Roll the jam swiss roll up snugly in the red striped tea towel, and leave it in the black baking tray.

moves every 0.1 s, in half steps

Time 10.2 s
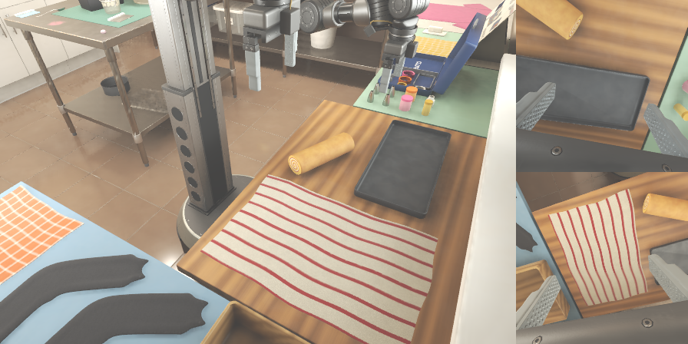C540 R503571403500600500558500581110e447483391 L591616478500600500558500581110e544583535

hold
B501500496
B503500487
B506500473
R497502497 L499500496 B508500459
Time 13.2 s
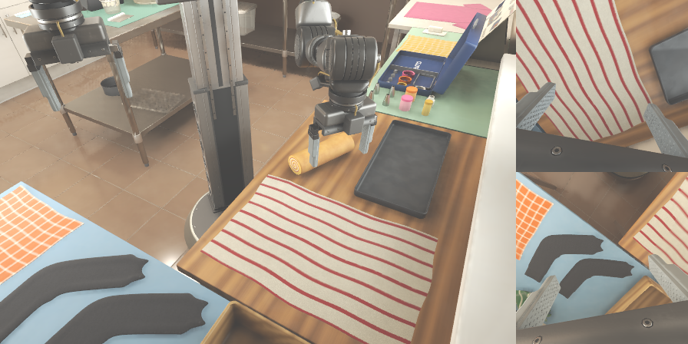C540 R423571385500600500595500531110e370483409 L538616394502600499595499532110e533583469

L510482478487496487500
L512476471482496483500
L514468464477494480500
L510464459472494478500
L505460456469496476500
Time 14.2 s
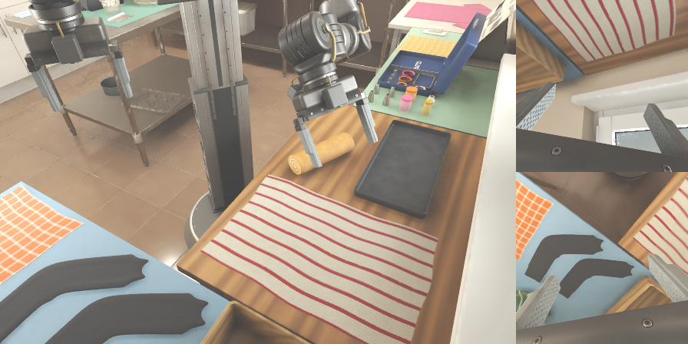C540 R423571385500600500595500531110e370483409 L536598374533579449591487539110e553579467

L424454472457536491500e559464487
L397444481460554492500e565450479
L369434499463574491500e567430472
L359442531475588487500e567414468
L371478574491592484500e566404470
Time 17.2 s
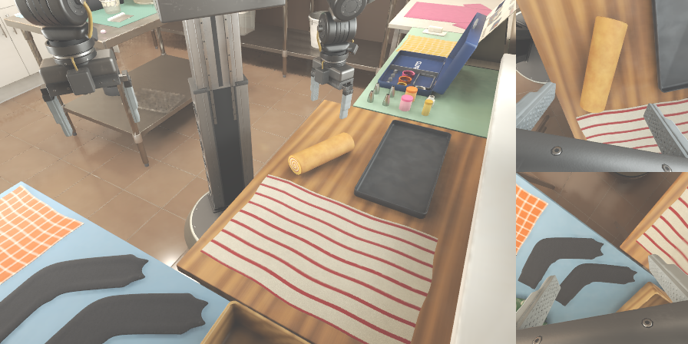C540 R423584385500600500595500531110e371495409 L544623458500600500552500415110e597526463

R500540500e500542500 L500542500e500542500
R501540502e500542500 L501540502e500542500
R500540500e500540500 L500540500e500540500
R500540500e500540500 L500540500e500540500
R500538500e500540500 L500540500e500540500
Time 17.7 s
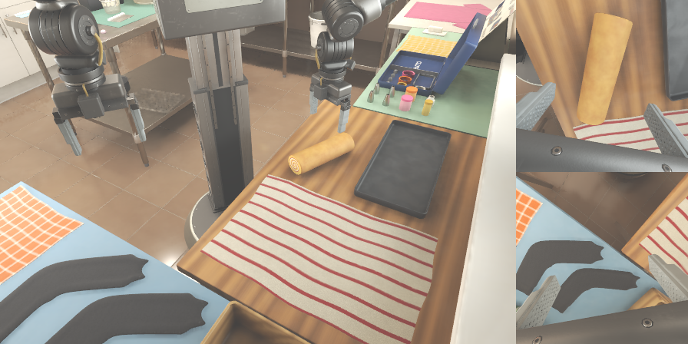C540 R423596385500600500595500531110e371507409 L544634458500600500552500415110e597537463

R500538500e500538500 L500538500e500538500
R500532500e499534503 L500530500e500532500
R500518500e499524504 L501518502e500520500
hold
hold
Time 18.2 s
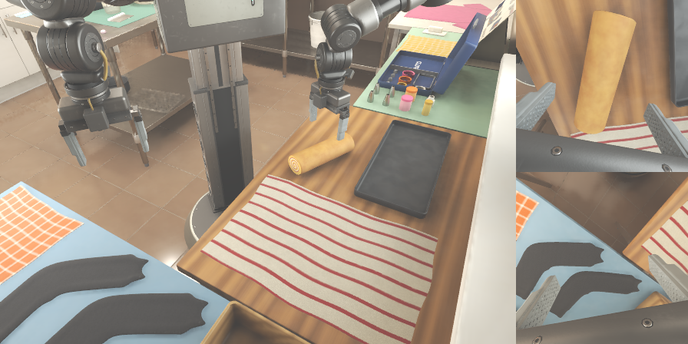C540 R423602385500600500595500531110e370514409 L544640458500600500552500415110e597544463

L498500501
hold
hold
L500506500500500500476
L500514500
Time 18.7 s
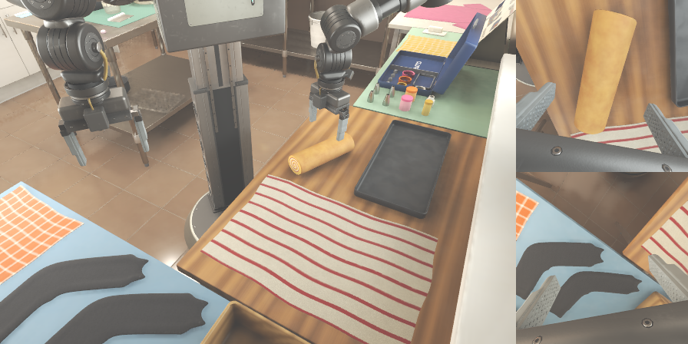C540 R423602385500600500595500531110e371514409 L544641458500600500552500415110e597544463

L501524502
L500528500
L500532500
L500532500
L500526500
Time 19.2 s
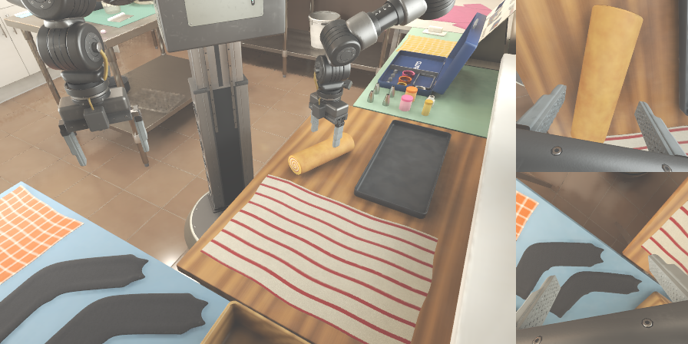C540 R423602385500600500595500531110e370514409 L544649458500600500552500415086e597551463

L500516500
L501508502
hold
L500500500
hold
L499502498500500500497
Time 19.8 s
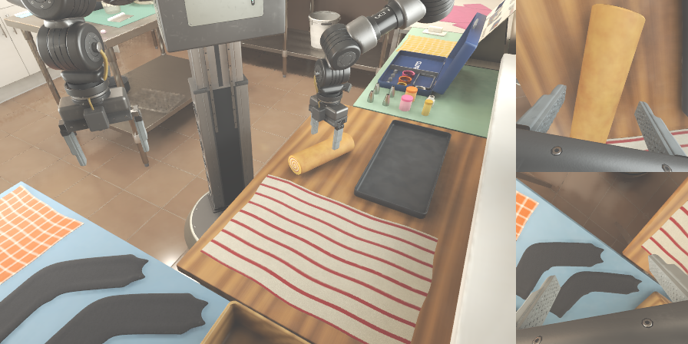C540 R423602385500600500595500531110e370514409 L544651458500600500552500415086e597553463

L500508500
L500516500500498500500
L502528499500498500497
L502538499
L502544499500500500497
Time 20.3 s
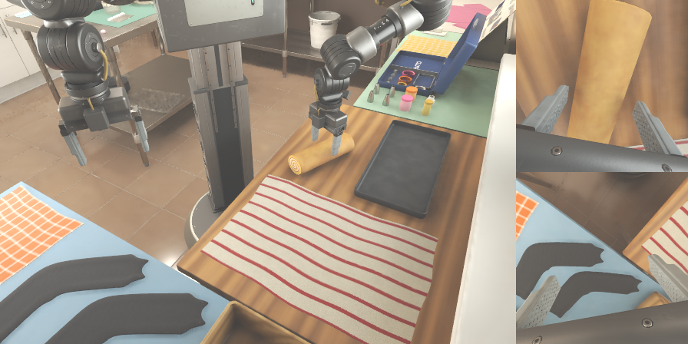C540 R423602385500600500595500531110e370514409 L544658458500600500553500415077e597558464

L499544498
L498542501500500500497e497528503
L500540500e495526504
L500532500498500501497e497522505
L500520500
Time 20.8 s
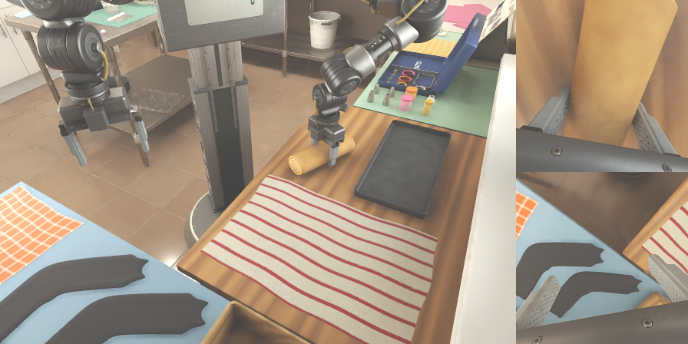C540 R423602385500600500595500531110e371514409 L544668458500600500553500415071e595565465

L503510501500500500497
hold
L500500500500500500497
hold
L500500500500500500497
hold
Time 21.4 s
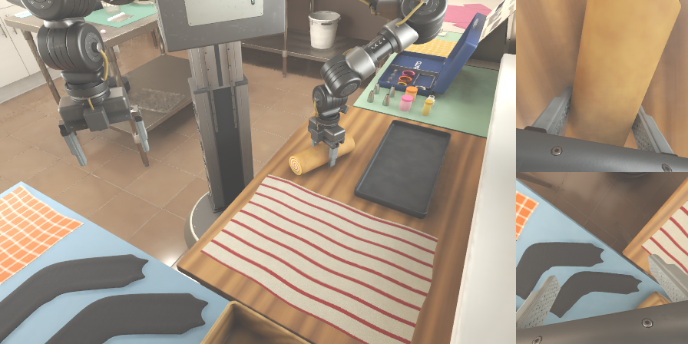C540 R423602385500600500595500531110e371514409 L544668458500600500553500415066e596566465

L500500500500500500497
hold
R500500500500500500460 L499500498500500500497
R502502499500496500460 L499492496
R506506498500490500460 L498480492500500500497
R509510495500482500460 L494464483
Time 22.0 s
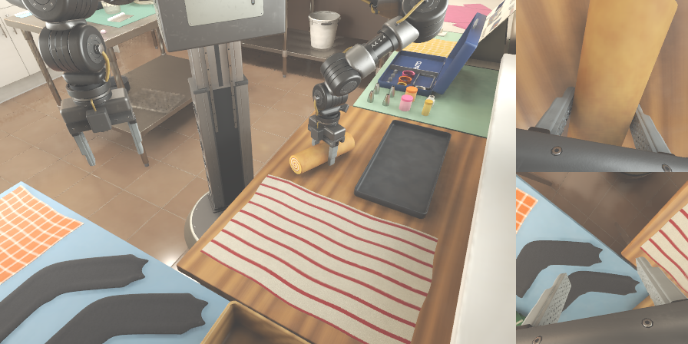C540 R424603385500600500594500535082e371514409 L544667457500600500553500415062e595565465

R512514492500476500460 L488452470500500500497
R515518489500470500463 L482454451500498500500
R517520488500464500500 L476466432500496500500
R518522486500462500500 L471480417500490500497
R518522486500462500500 L467488406500484500500e449488460
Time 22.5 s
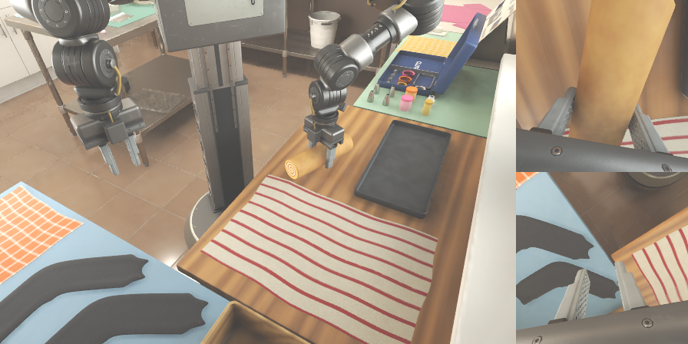C540 R428608381500600501578500563033e376516406 L538657440500600500557500418060e589558457

R519522487500462500500 L466494402500478500500e442488458
R519522487500462500500 L463496399498474501497
R519522487499464498500 L463498399497472499500
R519520487499464498500 L466498402499472498500
R519520487498462501500e529504491 L466498402498474501500
